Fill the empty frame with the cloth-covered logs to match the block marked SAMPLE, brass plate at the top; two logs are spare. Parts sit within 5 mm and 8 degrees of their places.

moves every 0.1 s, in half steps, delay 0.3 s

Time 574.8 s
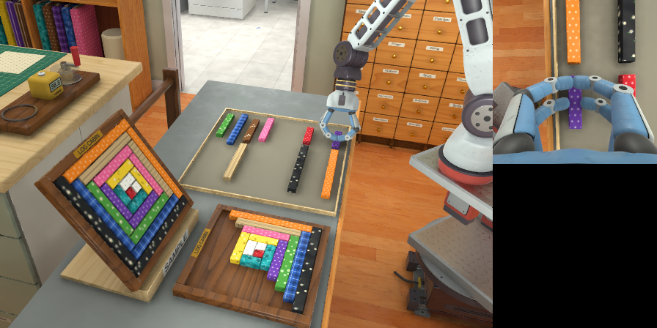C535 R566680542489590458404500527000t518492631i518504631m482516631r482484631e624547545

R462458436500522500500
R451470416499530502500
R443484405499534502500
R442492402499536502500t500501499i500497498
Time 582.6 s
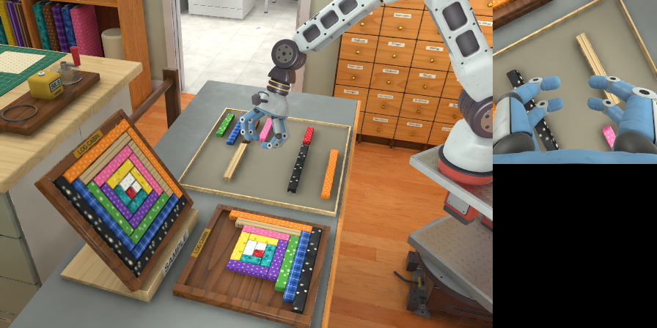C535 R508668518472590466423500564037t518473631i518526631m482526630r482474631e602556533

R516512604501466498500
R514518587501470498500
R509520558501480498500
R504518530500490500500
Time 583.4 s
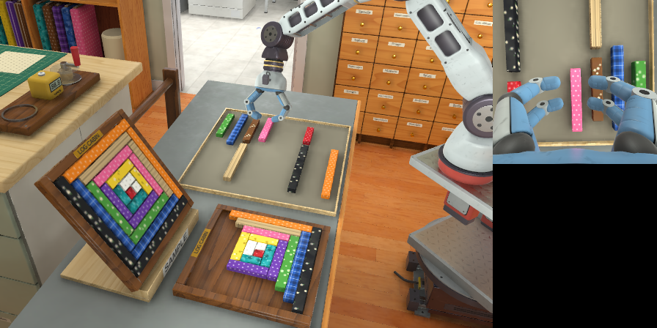C535 R513672555488590458404500527037t518473631i518526631m482526630r482474631e596565553

R500500500
hold
hold
R499516502t500505500i500496500m500497500r500504500
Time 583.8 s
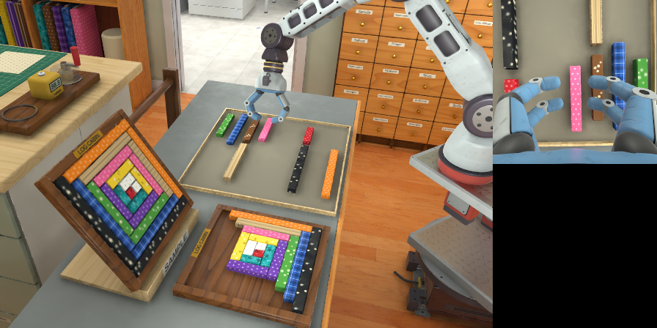C535 R513673556488590458404500527037t518473631i518526631m482526630r482474631e595566554

R498532504t500507500i500495500m500495500r500505500
R499538502500498500500i500495500r500505500
R500530500i500495500m500495500r500505500
R500520500i500495500m500495500r500505500
Rt500502499i500495500m500495500r500505500
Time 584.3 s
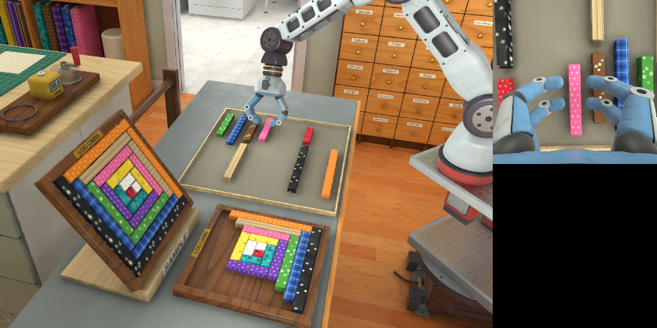C535 R513677556489590458404500527028t518479631i518523631m482523630r482478631e594567554

Rt500503499i500495500m500495500r500505500
R500500500t500503500i500495500m500495500r500505500
Rt500503500i500495500m500495500r500505500
Rt500504500i500495500m500500499r500500499
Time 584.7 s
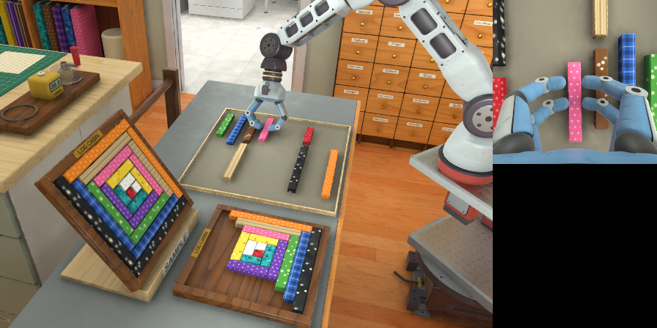C535 R513680556489590458403500526020t518481631i518517631m482518630r482483631e592569555

Rt500504500i500495500m500500499r500500499
Rt500504500i500495500
Rt500504500i500495500
Rt500504500i500495500
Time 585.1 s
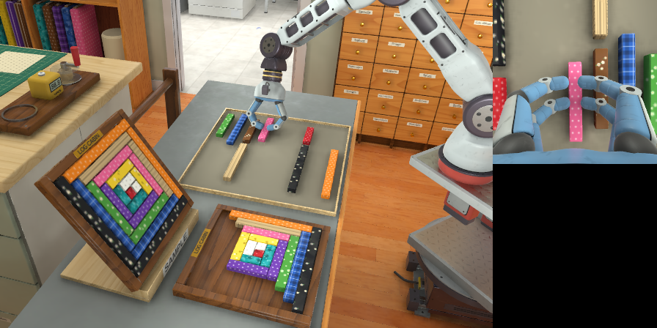C535 R513680556489590458403500526010t518485630i518511631m482516631r482484631e592569555

Rt500504500
Rt500504500
Rt500504500
Rt500504500
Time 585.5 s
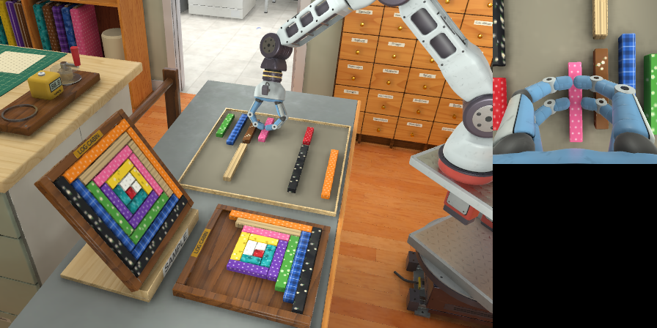C535 R513681556489590458403500526000t518491631i518505631m482516631r482484631e592569555

Rt500500499i500496498m500497499r500503499
Rt500500498i500495497r500504499
Rt500501498i500494497m500496499r500505499
R500492500r500505498
R501480498
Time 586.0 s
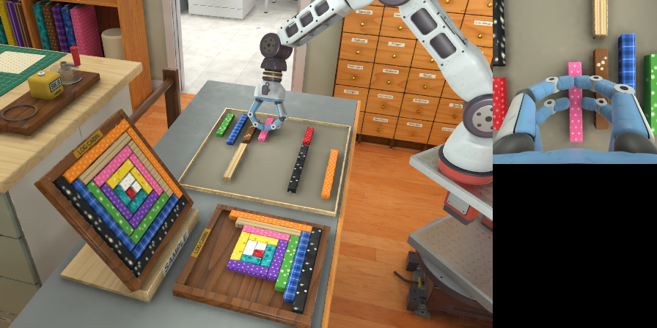C535 R513681556489590458403500526000t518492631i518505631m482516631r482484631e592569555

R497462485m500495498
R492450464
R484454434
R479468409
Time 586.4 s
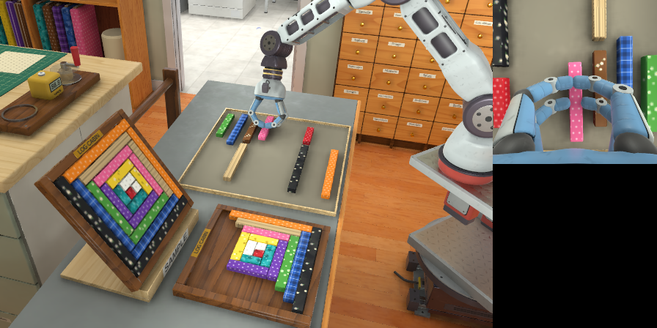C535 R513678556489590458403500526000t518492631i518504631m482517631r482485631e593568555

R476484393500502500500i500497498
R477490389t500502499
R475496388
R475498388t500501499
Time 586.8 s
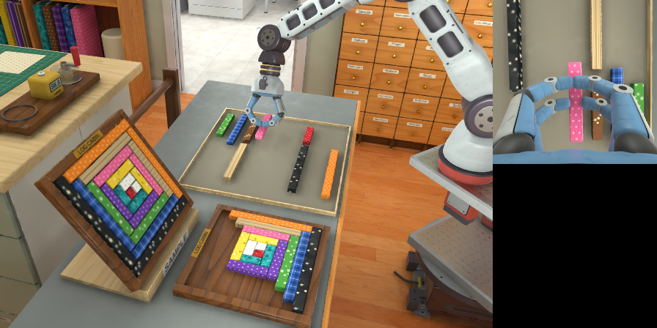C535 R509670538489590458403500526000t518492631i518504631m482517631r482485631e595563545

R477500389
R477500389
R476500391
R474500390
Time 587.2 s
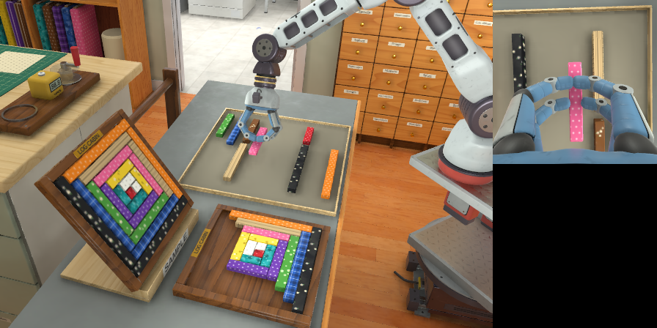C535 R505669518489590458404500527000t518492631i518504631m482517631r482485631e594563537

R475500388
R475500388
R477500389
R477500389
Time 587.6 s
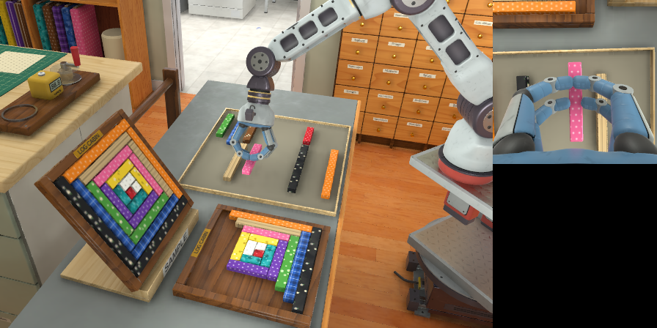C535 R501669496489590458404500527000t518491631i518504631m482517631r482485631e591565526

R475500388
R475498388499502502500
R475500388
R477500389i500498498
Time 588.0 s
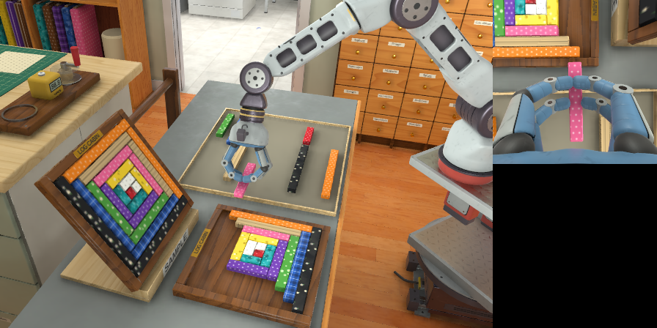C535 R496669473489590458404500527000t518491631i518504631m482517631r482485631e587569515

R474502390
R476504391
R478510399t500501499
R482512412
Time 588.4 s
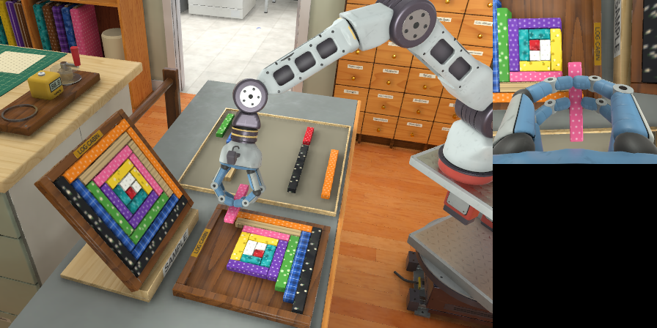C535 R492669450488590459404500527000t518491631i518504631m482517631r482485631e583576504

R485514439
R492514466
R496512486
R498506495
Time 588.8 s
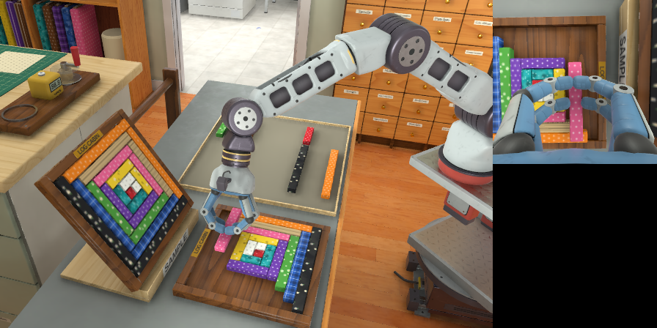C535 R488671430488590459404500527000t518491630i518504630m482517631r482485631e579587493

R499502497
hold
hold
hold
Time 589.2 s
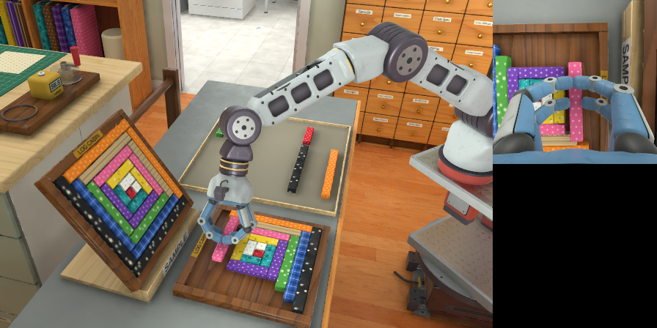C535 R487673427488590459404500527000t518491630i518504630m482517631r482485631e578591490

hold
R504506500497502501500
R508514498
R508518498
R505518498
R504516500
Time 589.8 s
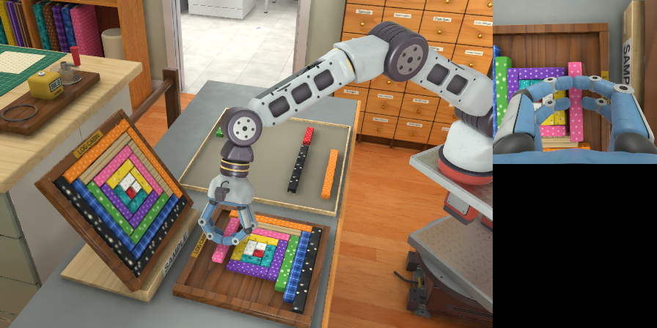C535 R487674427488590458404500528000t518491630i518504630m482517631r482485631e578590491

R505510503
R507506504
R507502504
hold
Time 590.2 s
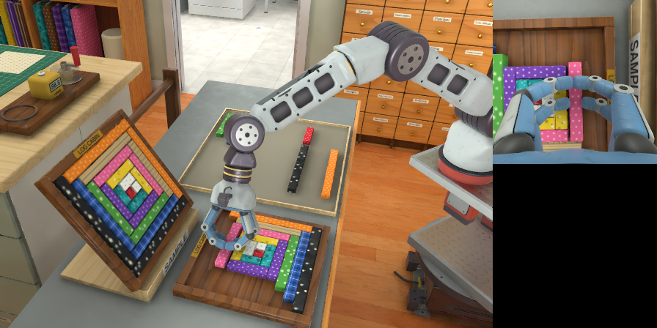C535 R488677427488590457404500528000t518491630i518504630m482517631r482485631e578590490

Rr500504498
R502502501
hold
hold
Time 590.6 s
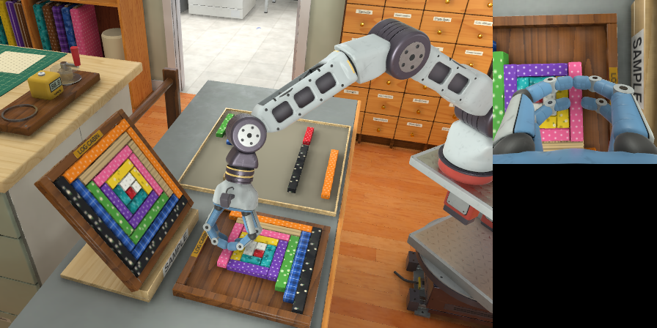C535 R489678427487590457404500528000t518491630i518504630m482517631r482485631e579589491

hold
R502502501t500496500i500504500m500499498r500500499
R502500501t500488501i500515501m500505499r500493500
R501496503t500483501i500522501m500509500r500489500
R501486503t500486500i500519500m500509500r500489500
R499476506
R498466529i500504500
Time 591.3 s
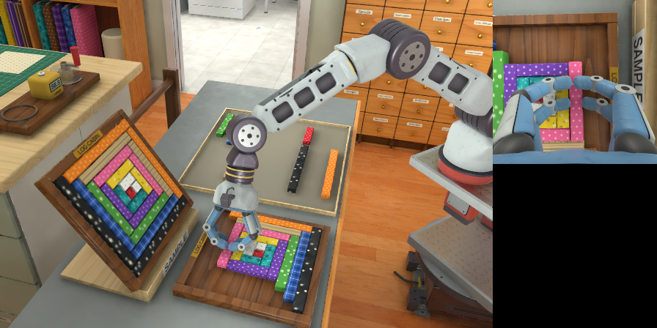C535 R490678428488590457404500528006t518486631i518509630m482518631r482484630e579589491

R496462557i500501500r500499500
R496466587t500501500i500499500
R493478604501500498500
R492488614
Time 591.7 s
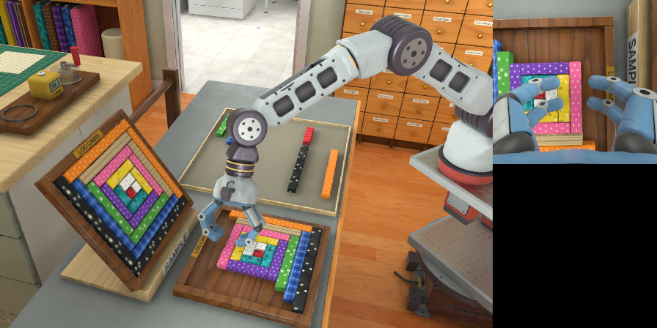C535 R490674430487590458404500528038t518473631i518527631m482526631r482474630e580587492

R494496615
R496500614
R494500615
R492500614
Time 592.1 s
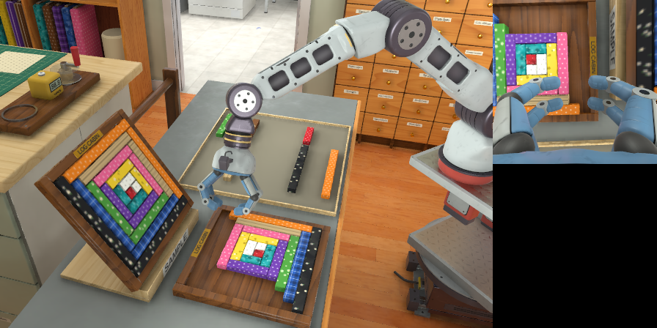C535 R488669450488590458404500528037t518473631i518526631m482527631r482474631e581580503

R494500615501498498500
R494500615
R494500615
R492500614
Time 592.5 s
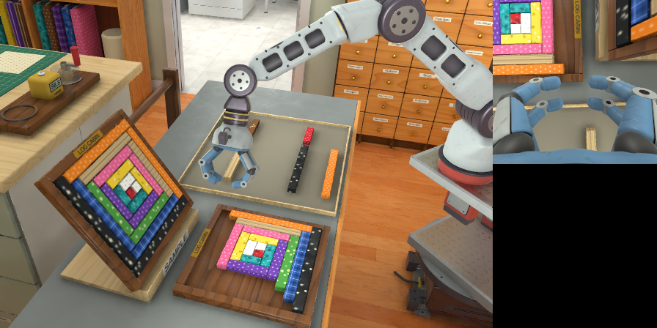C535 R486669473488590457404500528037t518474631i518526631m482527631r482474631e581577514

R492500614
R494500615
R494500615
R494500615
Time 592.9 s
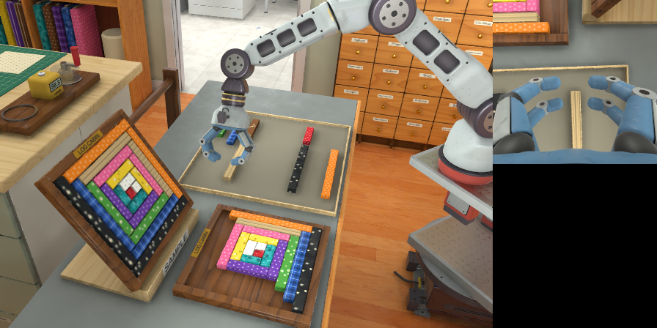C535 R485668496488590457404501527037t518474631i518526631m482527631r482474631e580577526

R492500614
R494500615
R494502615
R495504613
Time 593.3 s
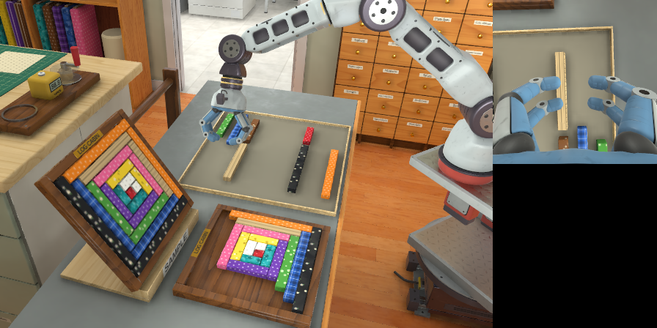C535 R483668523488590457404501527037t518474631i518526631m482527631r482474631e578580540

R494506611503498499500
R492512601
R494518586
R497520555
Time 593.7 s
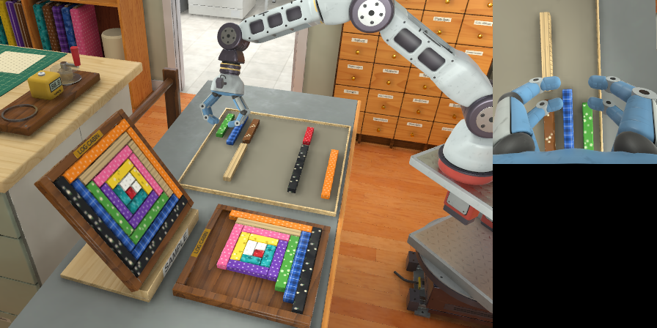C535 R481669546488590457404500527037t518474631i518526631m482527631r482474631e576586552

R498518529
R500512509
R500506504
hold
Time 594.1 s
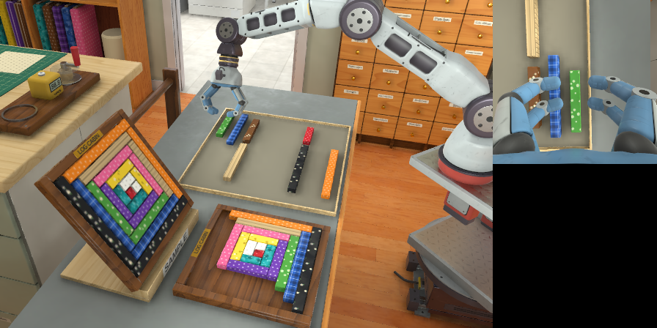C535 R480672561489590458404500526037t518474631i518526631m482527631r482474631e574592558

R500502500
hold
hold
hold
R503516499499500502500t500503500i500496500m500496500r500503500
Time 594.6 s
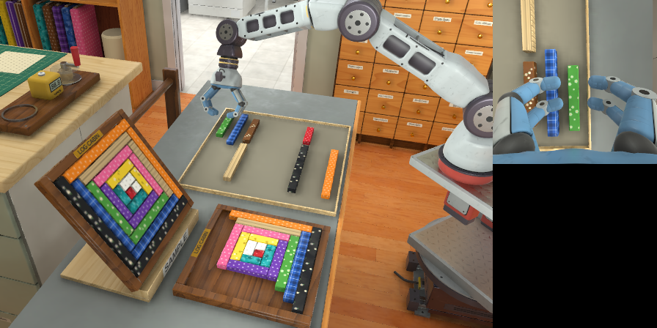C535 R480673562489590458404500526037t518474631i518526631m482527631r482474631e574593558

R505530498t500505500i500495500m500495500r500505500
R504536500i500495500m500495500r500505500
R503530499t500503500i500495500m500495500r500505500
R500520500t500502500i500495500m500495500r500505500
R500510500t500502500i500495500m500495500r500505500
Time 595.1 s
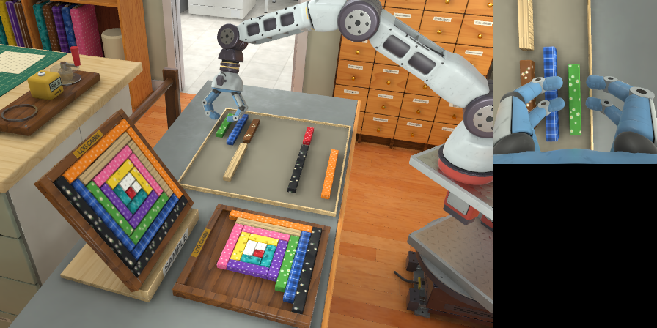C535 R481677562488590458404500526029t518477631i518523631m482523631r482477630e574593559

Rt500503500i500495500m500495500r500505500
Rt500504500i500495500m500495500r500505500
Rt500504500i500495500m500495500r500505500
Rt500504500i500495500m500500499r500500499
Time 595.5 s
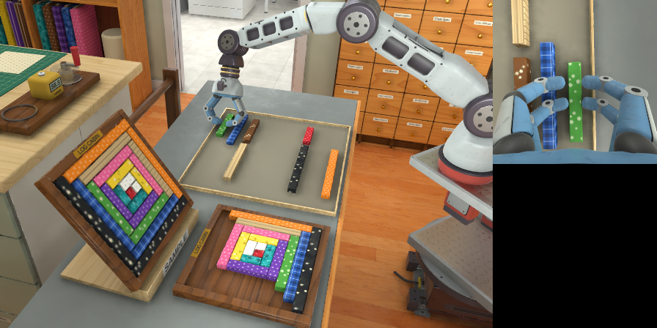C535 R481681562488590458404500526020t518480631i518516631m482517631r482483630e573595559

Rt500504500i500495500m500500499r500500499
Rt500504500i500495500
Rt500504500i500495500
Rt500504500i500495500
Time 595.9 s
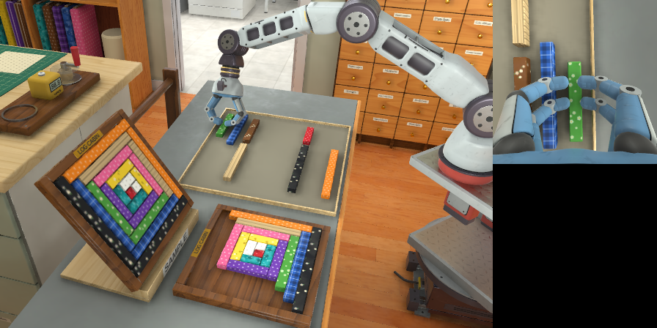C535 R481681562488590458404500526010t518485631i518511631m482516631r482484631e574595559

Rt500504500
Rt500504500
Rt500504500
Rt500504499
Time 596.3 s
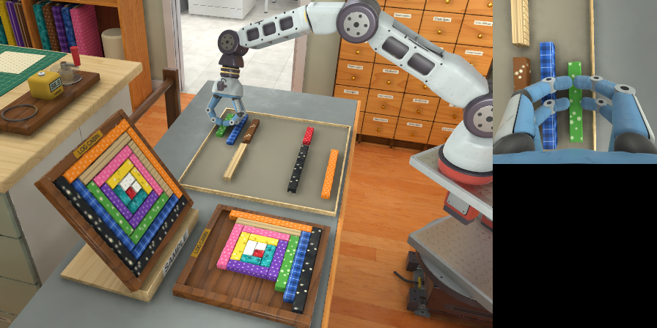C535 R481681562488590458404500526000t518490631i518505631m482516631r482484630e573595559

Rt500500498i500497498m500498499r500502499
Rt500500498i500495497m500496499r500503499
R500498500t500501498r500504498
R500490500498500499500r500504499
R499478497m500496498
R500462484500504500500
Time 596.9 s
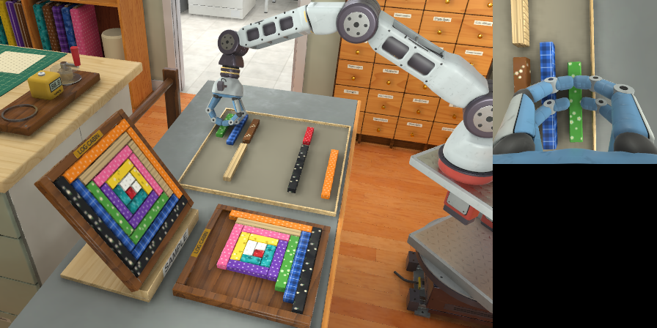C535 R481681562488590458404500526000t518492630i518505631m482516631r482484630e573595559

R501450464500510500500r500504498
R503454433500520500500
R504468406500528500500
R506480389500532500500
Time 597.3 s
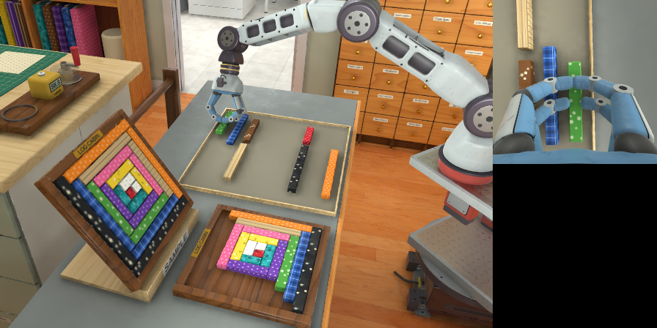C535 R481677561488590457404500527000t518491630i518504631m482516631r482484631e574593558

R507488387500532500500
R507494387500532500500
R507498387500534500500
R505498387500534500500i500497498
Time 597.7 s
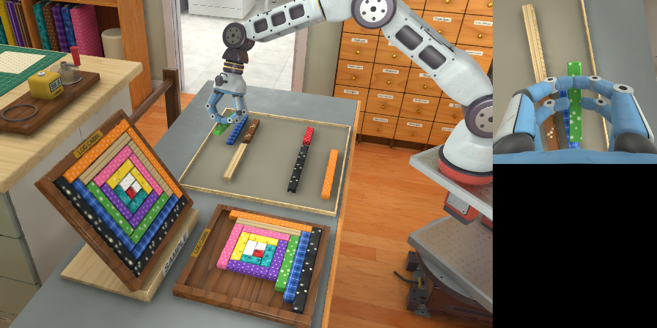C535 R482669541480590461411501546000t518492630i518504631m482516631r482484631e581577545

R505498387500534500500t500501499
R505498387499534502500
R508498386499534502500
R508498386500532500500
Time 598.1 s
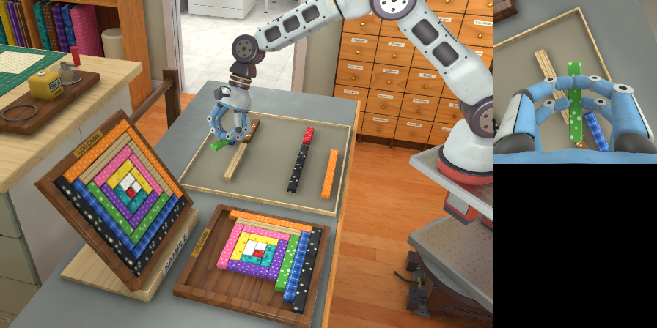C535 R483669518472590467425501566000t518491630i518504630m482516631r482484631e586570532

R508498386500532500500
R507500387500534500500
R506498385499534502500
R506498385499534502500
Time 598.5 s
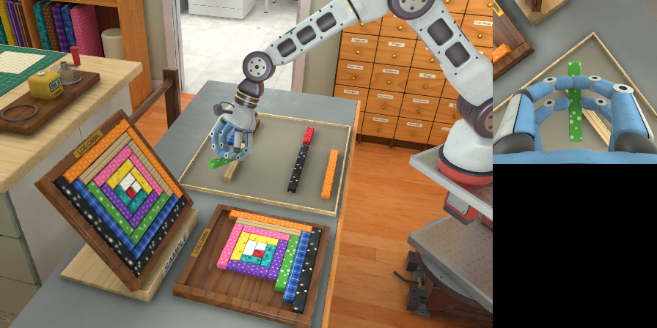C535 R484669498465590473440501580000t518491630i518504630m482516631r482484631e589567522

R509498384499534502500
R508498386500536500500
R508500386498536499500
R508500386498536499500
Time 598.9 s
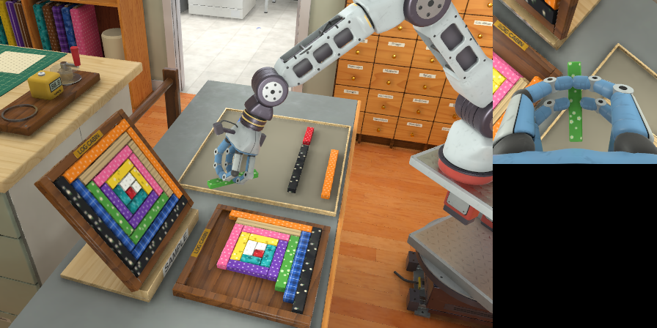C535 R486669475460590482460500592000t518491630i518504630m482516631r482484631e591567508

R508498386500534500500
R508500386500534500500
R510500387499534502500i500498498
R511502385499536502500
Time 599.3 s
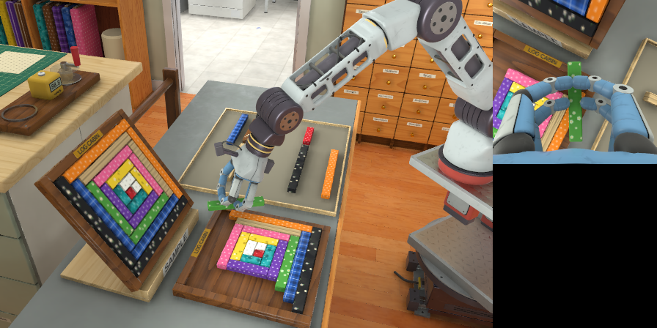C535 R488668452457590493484501599000t518491630i518504630m482516631r482484631e592571494

R510504387500534500500
R508510399500530500500i500498499
R508512415500526500500
R507514442499518502500
